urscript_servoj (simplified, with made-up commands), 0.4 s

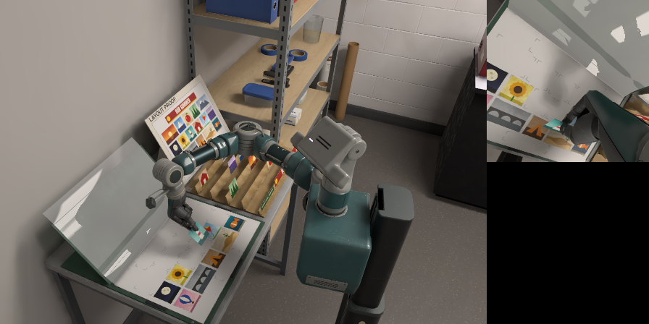R joints 87 36 -85 96 96 -103 77, 458 -77 84, -73 12 -67, 63 -26 -73, 0, tips 15 39 124, 17 50 125, 7 44 66, -10 41 59, -22 41 53. Torso joints 653. Base. Camera 117 784 1084, 16 -77 -62, -97 -23 3
servoj([1.5232, 0.6321, -1.4780, 1.6695, 1.6830, -1.7904, 1.3363])
rq_move(255)
set_thumb([0.015, 0.039, 0.124])
set_index([0.017, 0.050, 0.125])
set_middle([0.007, 0.044, 0.066])
set_ring([-0.010, 0.041, 0.059])
set_little([-0.022, 0.041, 0.053])
set_torso([0.653])
set_base([0.000, 0.000, 0.0000])

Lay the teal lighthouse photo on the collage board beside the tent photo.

servoj([1.4610, 0.4663, -1.5132, 1.5150, 1.6759, -1.7426, 1.3405])
set_thumb([0.016, 0.046, 0.123])
set_index([0.018, 0.045, 0.124])
set_ring([-0.011, 0.042, 0.059])
set_little([-0.021, 0.041, 0.053])
set_torso([0.654])
set_base([0.000, 0.000, -0.0003])
